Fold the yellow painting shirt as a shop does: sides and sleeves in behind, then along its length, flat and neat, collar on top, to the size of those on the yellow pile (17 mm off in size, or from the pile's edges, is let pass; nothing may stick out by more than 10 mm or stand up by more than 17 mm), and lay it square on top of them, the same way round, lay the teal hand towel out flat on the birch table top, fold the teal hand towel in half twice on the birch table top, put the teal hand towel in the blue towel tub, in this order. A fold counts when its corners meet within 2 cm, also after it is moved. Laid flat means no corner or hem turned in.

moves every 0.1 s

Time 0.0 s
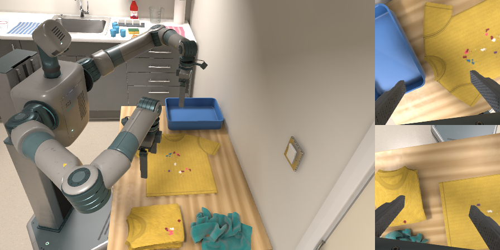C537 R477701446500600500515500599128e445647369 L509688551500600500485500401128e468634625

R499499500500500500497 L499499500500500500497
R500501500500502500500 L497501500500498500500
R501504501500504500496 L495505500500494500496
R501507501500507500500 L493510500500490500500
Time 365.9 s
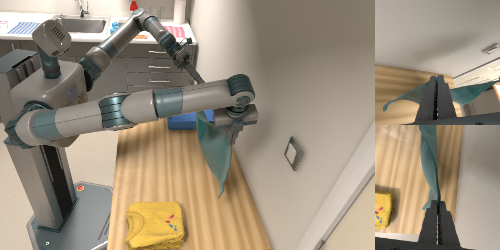C537 R550656435511594531598485511003e459615413 L530656535567552448506426433003e441621643

R493501508 L496500508494485518500e503482489
R492500508 L496500508495485518500
R492500508501500500500 L495500508496484518500
R492501508501500501500 L496500509496484518500
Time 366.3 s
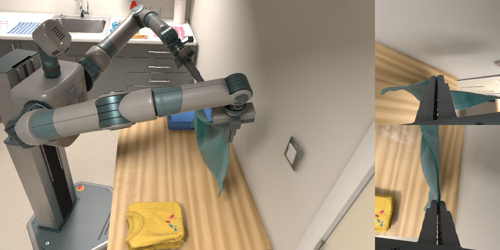C537 R548656439511594532598485511003e457613410 L529656538563564456534426442003e442616640

R492501508 L495501509496484518500
R492501509501500501500 L495501510496484517500
R492500510502500501500 L495500510496484517500
R491500510 L494500510497484517500e505485486
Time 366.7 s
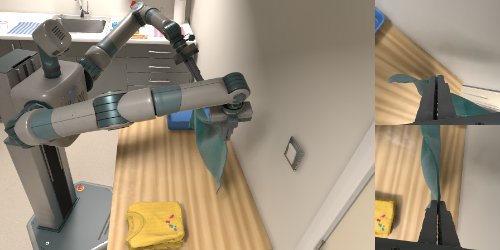C537 R546657442509594533598486511003e456612409 L528657542556575464559433454003e443611637

R491500509501499501500 L494500510497484517500e507489486
R491501508501499501500e499498502 L494501510497484517500e511496488
R492502507 L494501511497484518500e513499489
R492502508501500501500 L494501512498483518500
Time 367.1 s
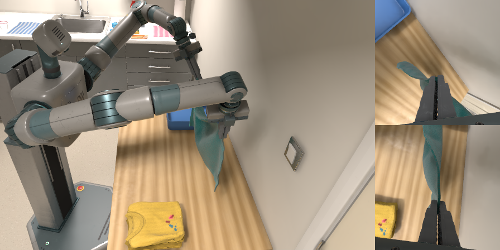C537 R544658445508594534599487511003e455610408 L527658546545584471579447469003e445609633

R491502507502500501500 L494500512499483517500
R490501507502500501500 L494501512499483517500
R490500507 L493501513500484517500
R490501508501499502500 L493501514500484518500
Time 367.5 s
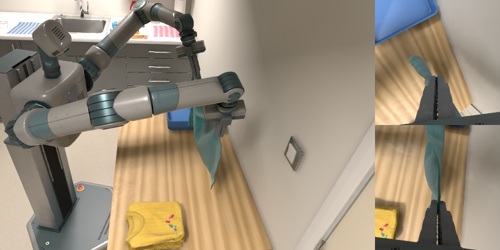C537 R541659448507593536599488511003e453609406 L525658550532592478593465487003e447606629

R490501509501499502500 L493501514501485517500
R490502509 L493501514501486517500
R490501508502500501500 L493501513502487515500
R491501507502500501500 L493501512503489514500
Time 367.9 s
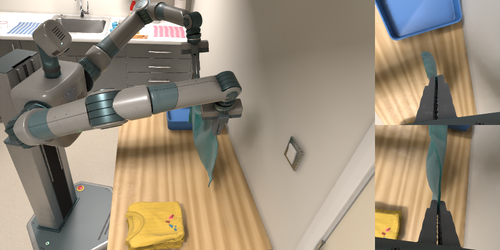C537 R538659452505593537599490512003e452608405 L524659555516597483599485503003e451604624

R491501506 L494501511504491512500
R492501505501500501500 L495501510505493511500e510494484
R494500504 L496500508505495508500
R496499503501499501500 L496499505504497506500
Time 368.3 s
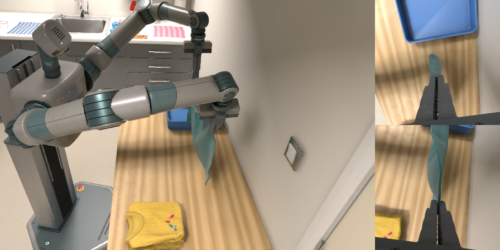C537 R536660454504592538599491511003e451607404 L522660559504599489599497512003e453603620

R496499502
L498499501
R498499500500500500500
hold
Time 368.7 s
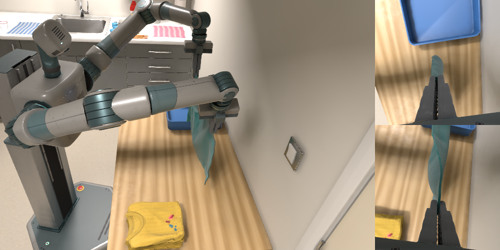C537 R536660454503592539599491512003e452608404 L522660560501600492599500513003e454602618

hold
hold
hold
L498499499500500501500
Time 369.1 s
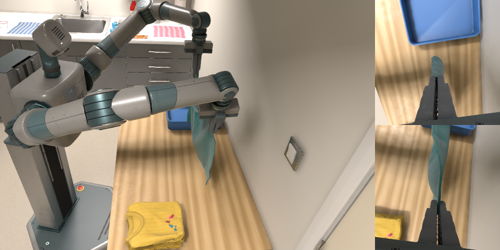C537 R536660454504592538599491512003e452608404 L522660560501600492599500513003e454602618

R499499499
hold
hold
hold
hold
